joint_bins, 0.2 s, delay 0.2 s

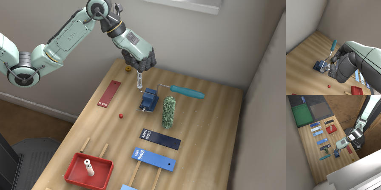R joints -13 18 112 -23 -100 30, 634 58 191, 0 0 -100, 88 -47 0, 2, tips 22 39 129, 25 67 131, 8 53 82, -13 49 73. Torso joints 689. Base. Camera 611 -632 859, 3 64 -76, 100 -6 -1

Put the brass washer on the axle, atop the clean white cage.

128 126 126 128 131 129 1 128 128 128 128 128 128 128 128 128 128 128 128 128 128 128 128
